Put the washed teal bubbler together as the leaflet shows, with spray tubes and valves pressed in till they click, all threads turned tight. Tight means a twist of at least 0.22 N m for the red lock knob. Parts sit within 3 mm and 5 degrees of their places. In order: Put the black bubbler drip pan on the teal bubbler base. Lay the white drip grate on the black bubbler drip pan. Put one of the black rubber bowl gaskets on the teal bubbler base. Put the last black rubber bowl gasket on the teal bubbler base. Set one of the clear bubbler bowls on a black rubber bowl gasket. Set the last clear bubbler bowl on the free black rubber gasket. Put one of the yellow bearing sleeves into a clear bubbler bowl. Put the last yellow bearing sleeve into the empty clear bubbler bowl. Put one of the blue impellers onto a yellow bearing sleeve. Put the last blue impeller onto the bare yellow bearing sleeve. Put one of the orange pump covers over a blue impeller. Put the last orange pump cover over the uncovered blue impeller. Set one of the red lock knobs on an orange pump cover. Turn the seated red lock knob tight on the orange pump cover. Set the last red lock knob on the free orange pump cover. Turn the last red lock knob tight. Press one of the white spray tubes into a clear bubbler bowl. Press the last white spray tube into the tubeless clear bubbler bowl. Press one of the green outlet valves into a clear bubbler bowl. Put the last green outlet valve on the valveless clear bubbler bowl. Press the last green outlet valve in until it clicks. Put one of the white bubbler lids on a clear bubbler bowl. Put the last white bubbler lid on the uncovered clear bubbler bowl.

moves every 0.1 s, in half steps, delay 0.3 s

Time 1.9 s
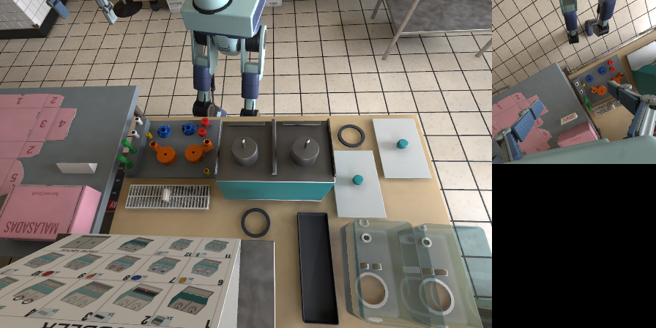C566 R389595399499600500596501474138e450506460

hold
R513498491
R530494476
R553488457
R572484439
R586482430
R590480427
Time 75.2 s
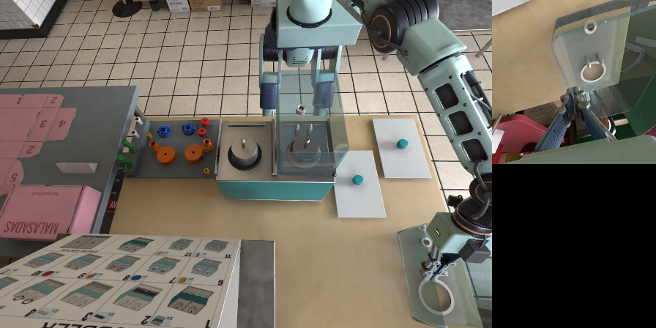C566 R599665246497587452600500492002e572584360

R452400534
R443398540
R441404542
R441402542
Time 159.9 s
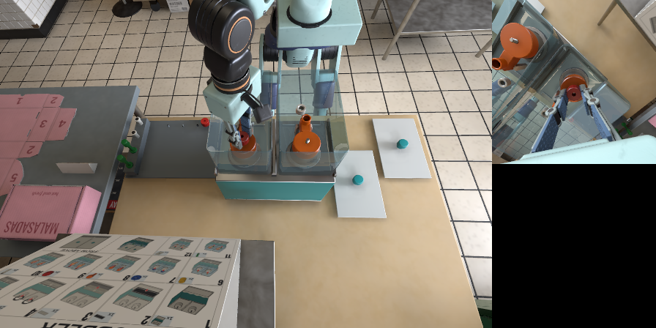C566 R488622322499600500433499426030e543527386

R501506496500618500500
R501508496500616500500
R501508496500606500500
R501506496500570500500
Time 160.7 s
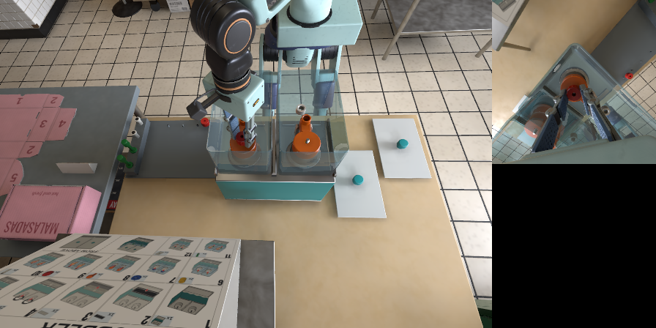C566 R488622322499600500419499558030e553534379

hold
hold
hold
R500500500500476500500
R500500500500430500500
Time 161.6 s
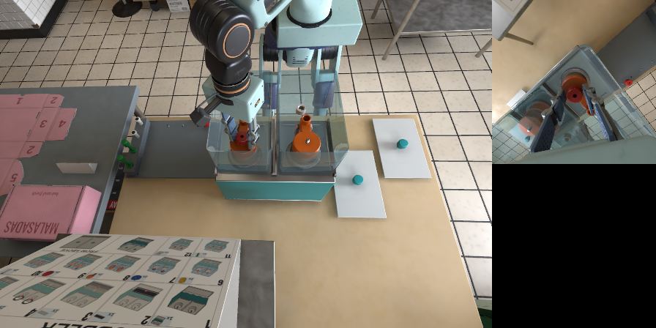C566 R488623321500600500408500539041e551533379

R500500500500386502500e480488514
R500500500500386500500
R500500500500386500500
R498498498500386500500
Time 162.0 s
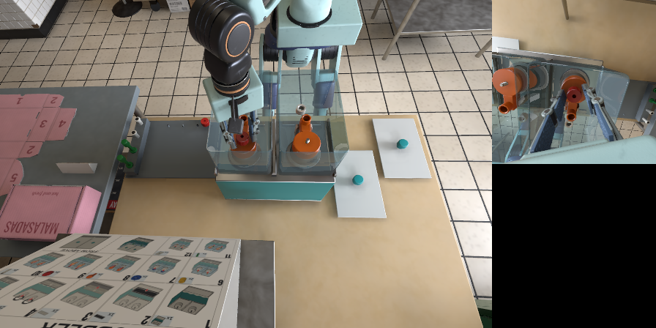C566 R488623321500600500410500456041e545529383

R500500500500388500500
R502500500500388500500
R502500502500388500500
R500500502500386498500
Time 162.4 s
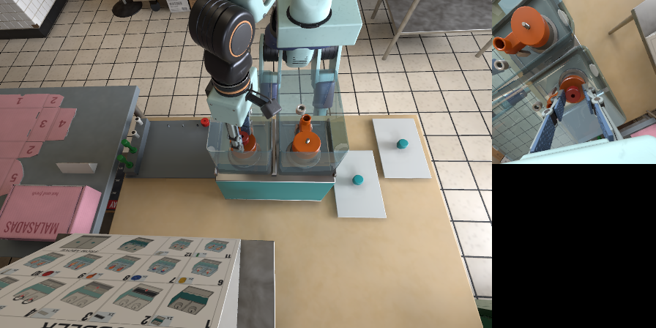C566 R488623321499600501475500403041e540526387

R500500500500384498500
R500500500500386500500
R502500500500388500500
R502498500500386500500
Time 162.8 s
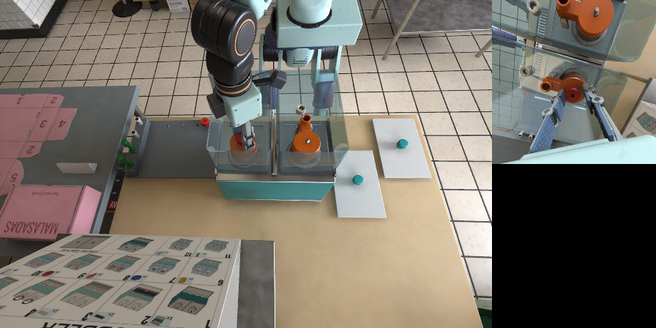C566 R488623321499600501556501417041e535524390

R500498500500386500500
R500500502500384500500e485496509
R500500502500386500500
R500500502500388500500
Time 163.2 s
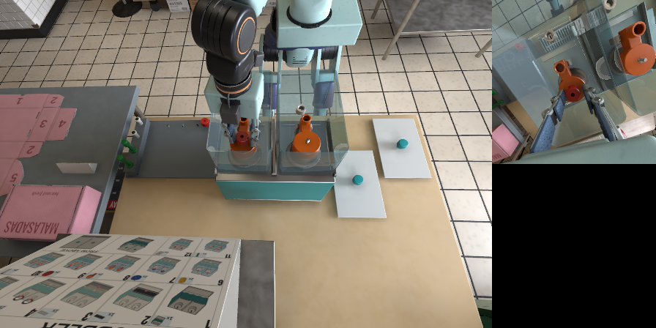C566 R488623321499600500599501488041e530523393

R498500502500384500500
R498500500500386500500
R500500500500386500500
R500500500500388500500
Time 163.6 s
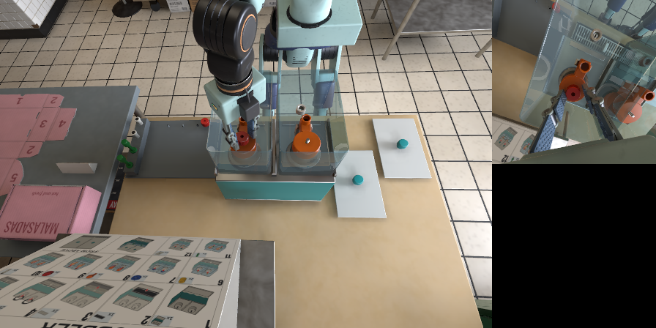C566 R489623321498600500574501568041e526522395

R498500500500384500500
R498500500500388500500
R498500500502386500500
R500500502502384500500
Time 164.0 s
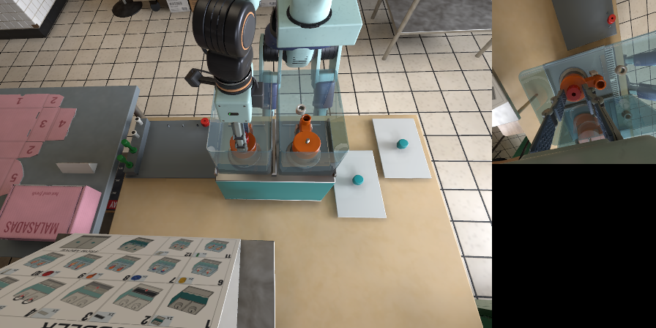C566 R488623321499600499496501600041e521521398

R500500500500412498500
R500500500500460498500
R500500500500490500500
hold
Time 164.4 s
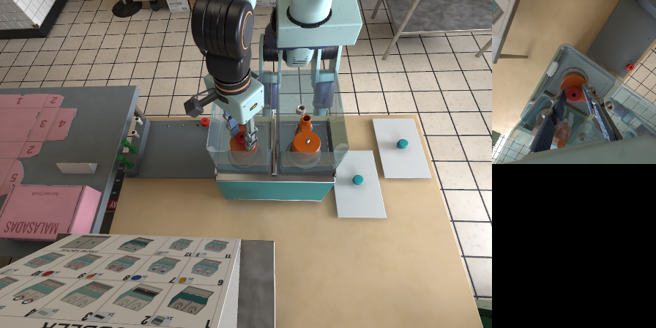C566 R488623321499600500422499562041e516522399

hold
R498500500500500500460
hold
R500500500
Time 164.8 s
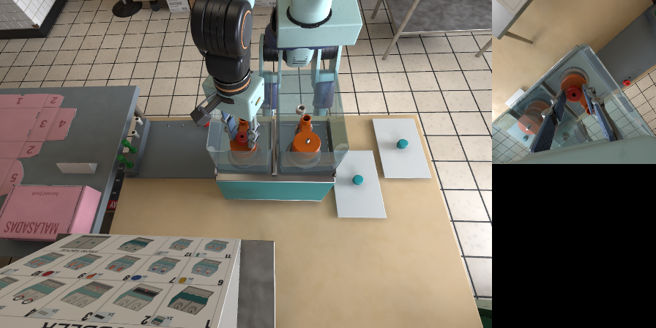C566 R488623321499600500412499547041e515522400

hold
hold
hold
R500500500500526500500
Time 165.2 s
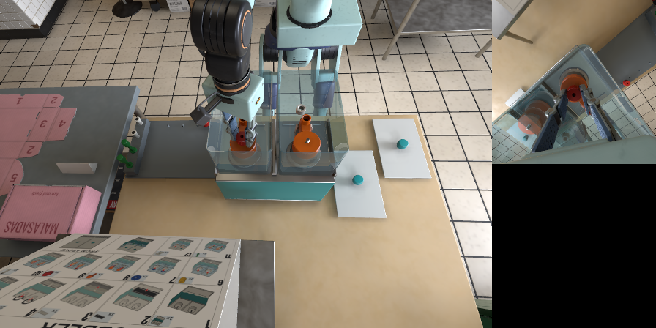C566 R488623321499600500411500546030e515522400

R500500500500572500500
R500500500500604500500
R502500500500614500500
R502500500500614500500
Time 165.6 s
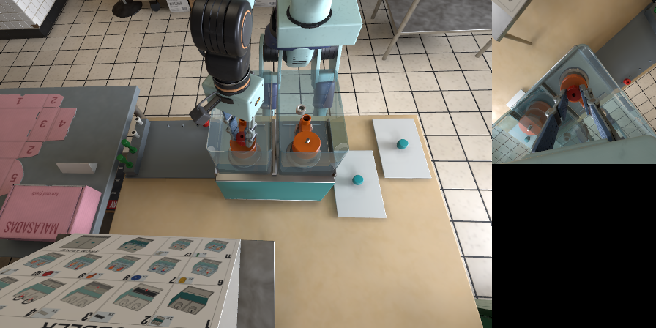C566 R488623321499600500413500549029e515522400

R502500500500614502500
R502500500500614502500
R502500500500612500500
R502500500500616500500e530500486
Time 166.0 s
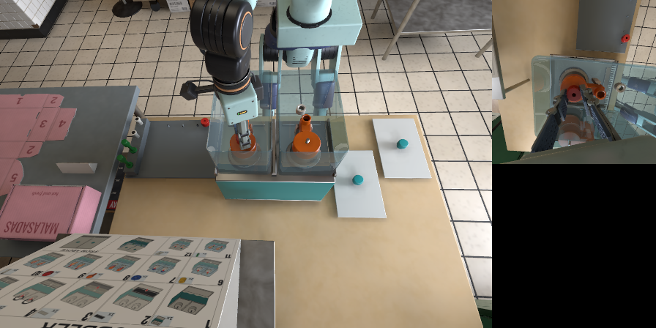C566 R488623321499600500480500598029e520522398

R502500500500616500500
R504500499500614502500
R504500497500614502500
R504500497500612500500
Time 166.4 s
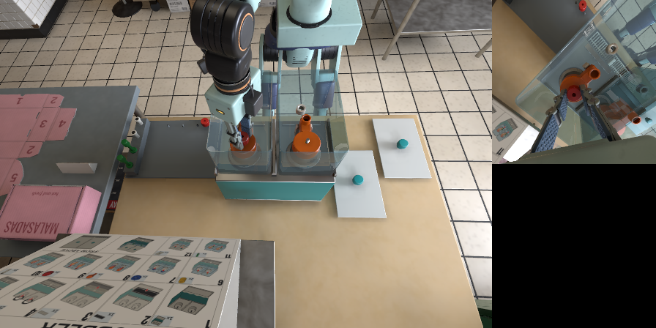C566 R488623321499600500561501579029e525522396

R504500497500614500500
R504500497500612500500
R504500497500612500500
R504500497500614500500
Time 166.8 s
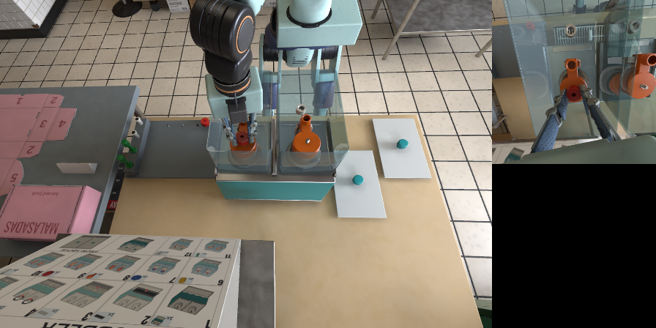C566 R488623321499600500599501515029e530522393

R501500496500614502500
R501500496500616500500
R501500496500614500500
R501500496500614500500e531512482
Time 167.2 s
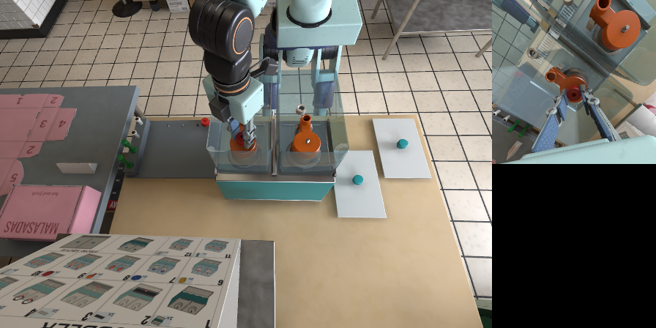C566 R488623322499600500570501428029e534524391

R501500496500612500500
R501500496500614500500
R501500496500614500500
R501502496502612500500
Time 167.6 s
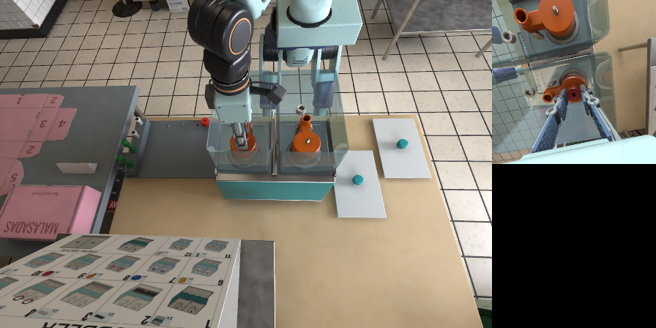C566 R488623322500600500490500400029e540525387

R501502496502614500500
R501502496500616500500
R501502496500612500500
R501502496500612498500
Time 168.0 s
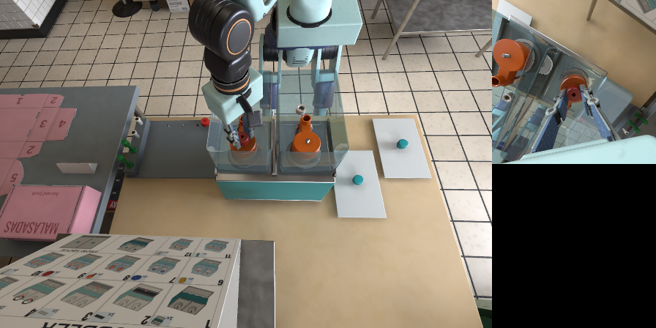C566 R488623322499600500419499442029e545528384

R502502498500614498500e528526478
R501502496500590498500
R501502496500544498500
hold
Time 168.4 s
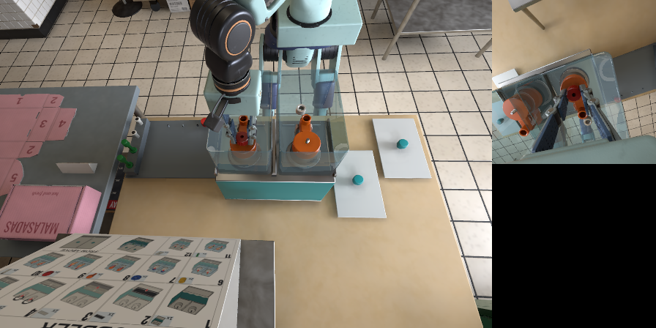C566 R488623322499600500403499523029e551532381

hold
R502502498500498498512
hold
hold
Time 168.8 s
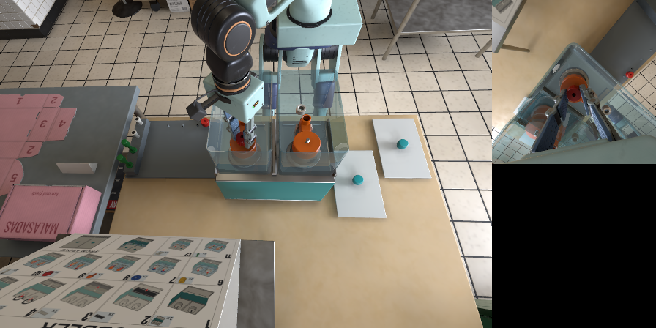C566 R488623322499600500420499561029e554535378

hold
R498500500500492500500
R498500500500452500500
R500500500500410500500
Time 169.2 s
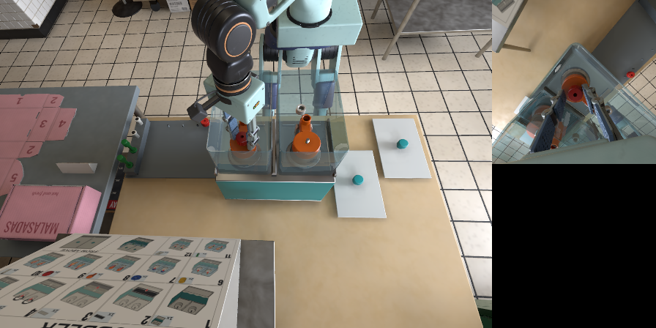C566 R488623321499600500420500560041e554535378

R498498500500390500500
R498498500500388500500
R500500500500388500500
R500500498498384500500
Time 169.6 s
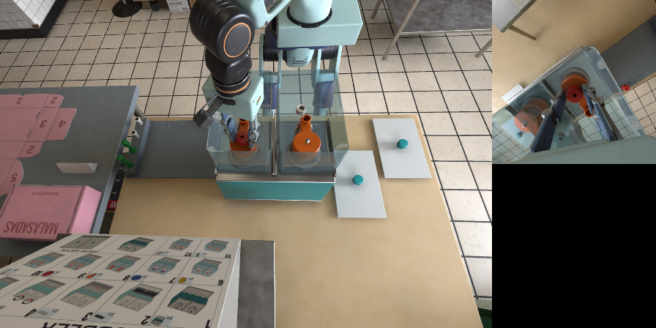C566 R488623322499600500408500539041e551533380

R500500500498386500500
R500500500500386500500
R502500500500386500500
R502498498500386500500
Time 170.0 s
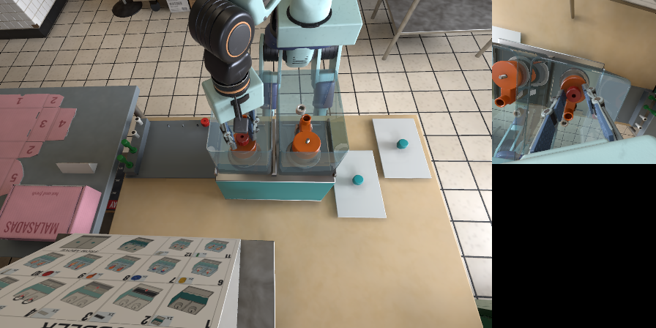C566 R488623321499600500415500447041e545528384

R500498500500384500500
R500500500500388500500
R500502500500388500500e483494509
R500500500500384500500
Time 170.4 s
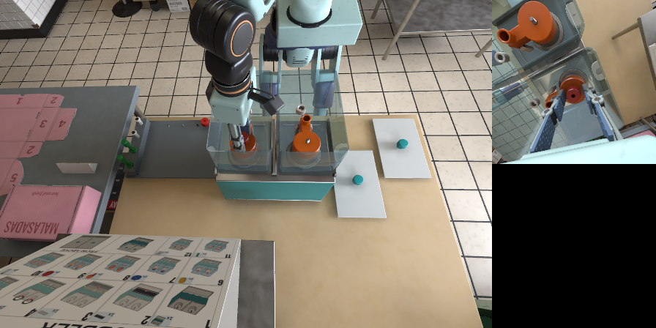C566 R488623321499600500486500401041e539525387

R502498502500388500500
R500500502500388500500
R500500500500386500500
R500500500500386500500
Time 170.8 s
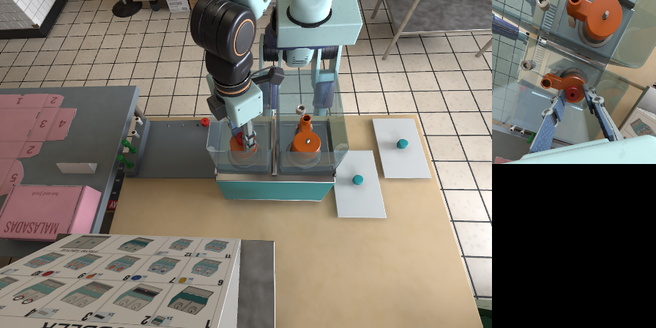C566 R488623321499600500566501425041e535524390

R500498502500386500500
R500500502502386500500
R500500500500384500500
R500500500500388500500
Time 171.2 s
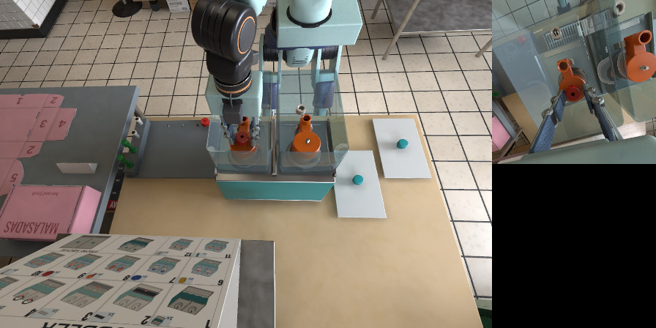C566 R488623321498600500600502500041e530522393

R500498502500386500500
R500500500500384500500
R498500500500388500500
R500500502500386500500
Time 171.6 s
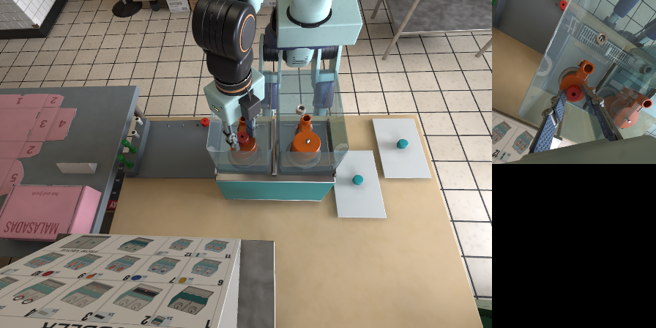C566 R488623321498600500566501575041e525521396

R500500502500386500500
R498500500500384500500
R498500500502386500500
R498500500502394500500
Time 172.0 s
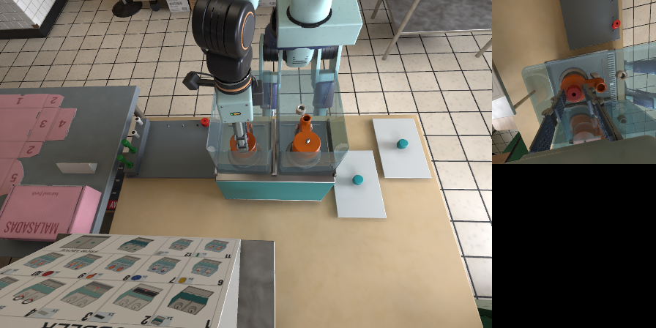C566 R488623321499600499486500599041e520521398

R500500500500434500500
R500500500
R500500500500496498500
hold
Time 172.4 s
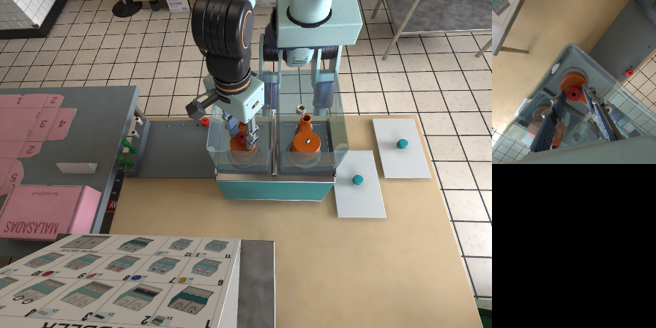C566 R488623321499600500417499556041e515522400

hold
R502500500500502500460
hold
R500500500
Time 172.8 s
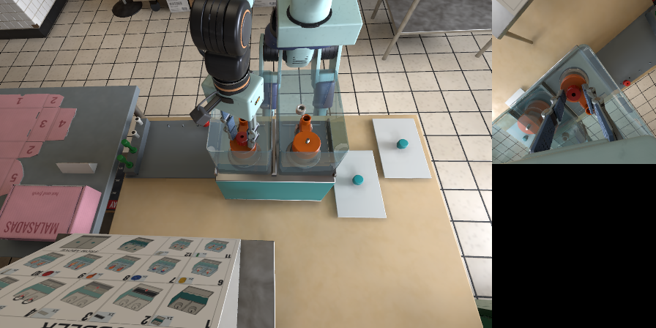C566 R488623322500600500411500546041e514522400

hold
hold
hold
R500500500500508500500e509500496
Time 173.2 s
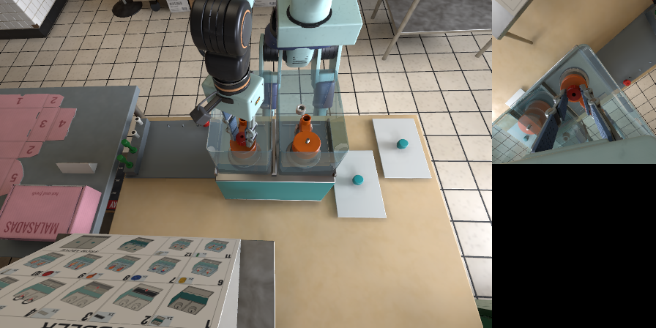C566 R488623321500600500412500547030e514522400

R500500500500548500500
R500500500500590500500
R500500500500610502500
R502500500500614502500
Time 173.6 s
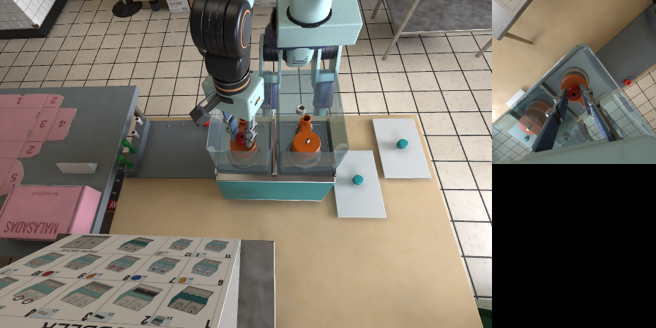C566 R488623321500600500413500549030e515522400

R502500500500612500500
R502500500500612500500
R502500500500614500500
R502500500500612500500
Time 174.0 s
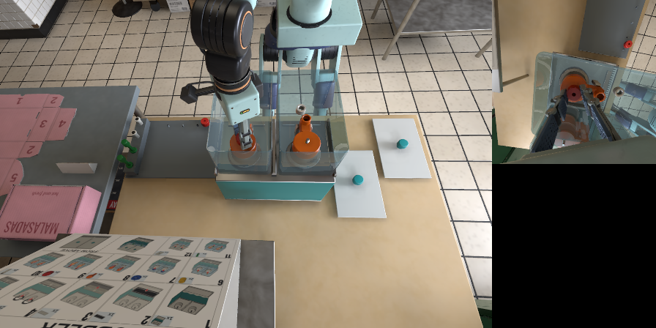C566 R488623321499600499471500596030e520522398

R502500500500614500500
R502500500500616500500
R502500498500614500500
R502500498500614500500
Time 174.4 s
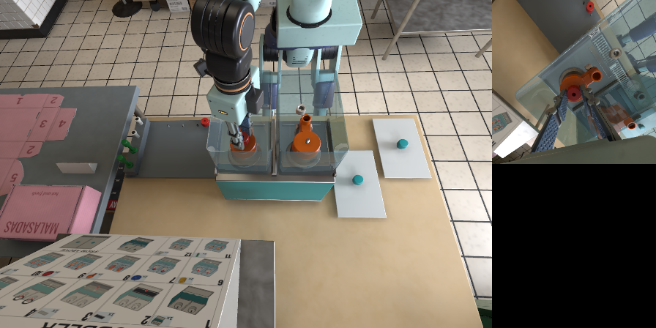C566 R488623321499600500552501586030e524522396

R502500498500614500500
R504500497500614500500e528506484
R504500497500614500500
R504500497500614500500
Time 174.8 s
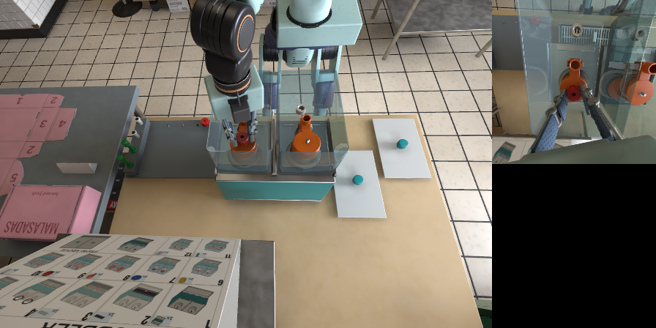C566 R488623321499600500599501516030e529522394

R502500498500614500500
R502500498500612500500
R501500496500612500500
R501500496500614500500
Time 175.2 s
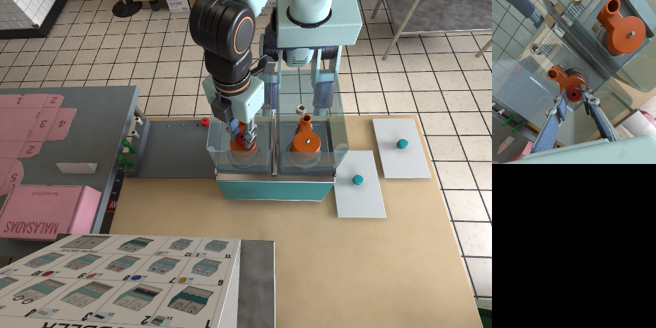C566 R488623321499600500576501435030e534523391

R501500496500614500500
R501500496500614500500e529514480
R501502496500614500500
R501502496500614500500
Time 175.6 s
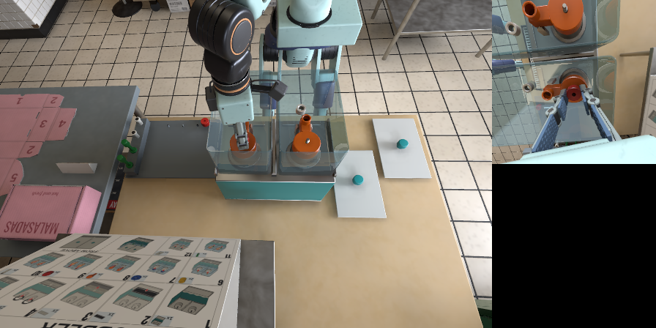C566 R488623322499600500502500400030e538525388

R501502496500614500500
R501502496500614500500
R501502496500612500500
R501502496500612500500
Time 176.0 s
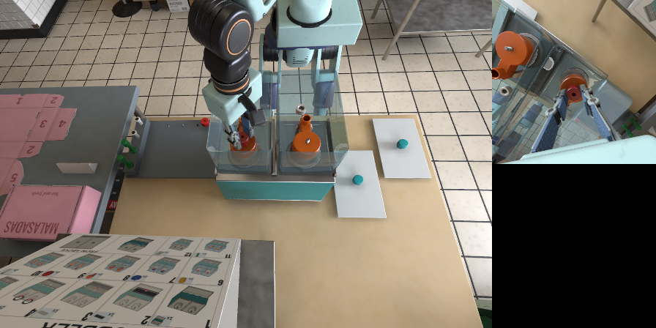C566 R488623322499600500425500434030e544528385

R501502496500614500500e528526478
R501502496500606498500
R502502500500568498500
R504502501500526500500
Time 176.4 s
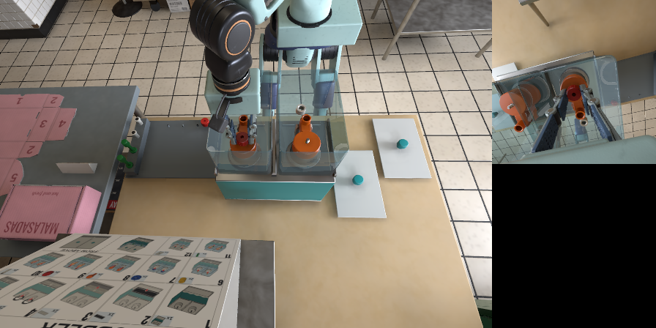C566 R488623322499600500401499514030e550531381

hold
R504502499
R504502499502502498514
hold
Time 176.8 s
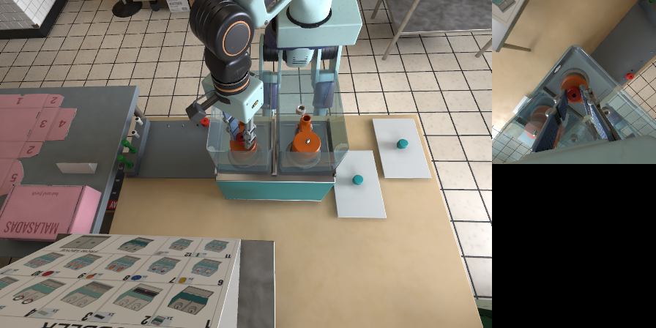C566 R488623322499600499419499559029e553534379

hold
hold
hold
hold
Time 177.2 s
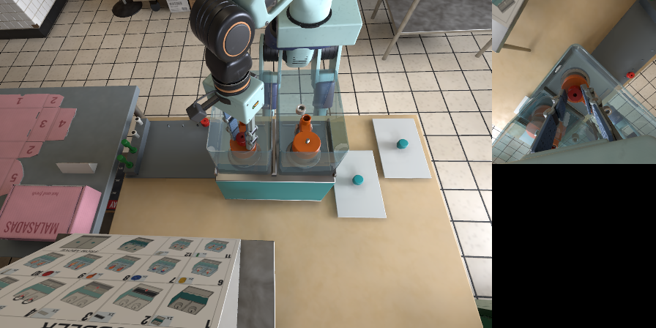C566 R488623321499600500420500560041e553535378

hold
R500476502500498500509
R502450508500494500500
R502438522498480500500
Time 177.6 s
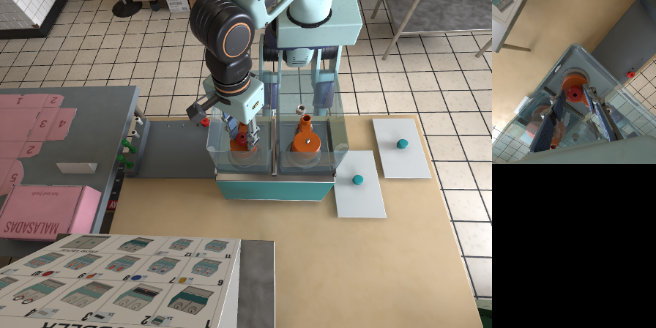C566 R488623321500600500420500560043e553535378

R500442541500464502500
R492446565500440502500
R484450585500420500500
R468456594500410500500
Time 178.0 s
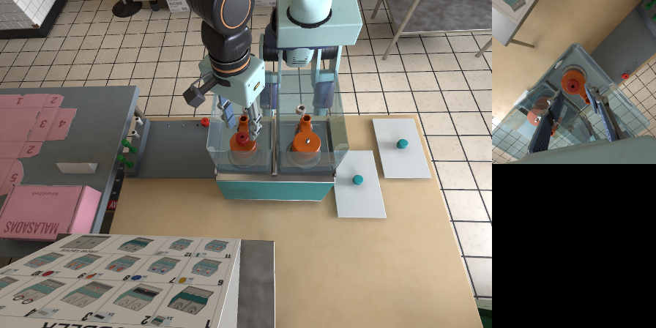C566 R488613325499600499414500551052e553530383

R454464597502402500500
R441478591502396500500
R432488587502396502500
R435500574500410502500
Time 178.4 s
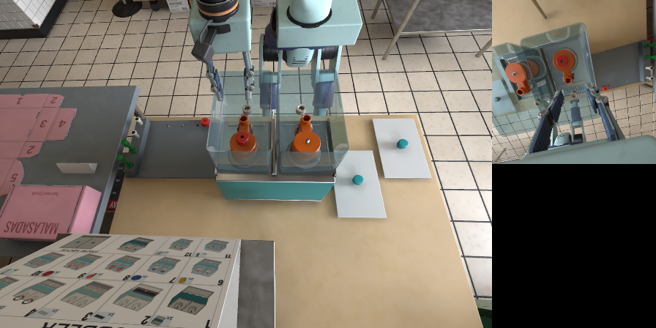C566 R483603343499600499400499493052e550518399

R441512561500420500500
R450536545502436500500
R458562533502448502500
R463586530500454502500
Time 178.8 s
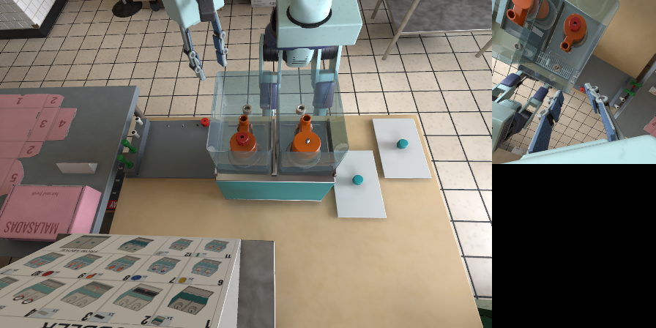C566 R469601360499600499429499429052e540511411

R463600530498456502500
R461604530500458502500
R461606530500456502500
R463604528498456502500
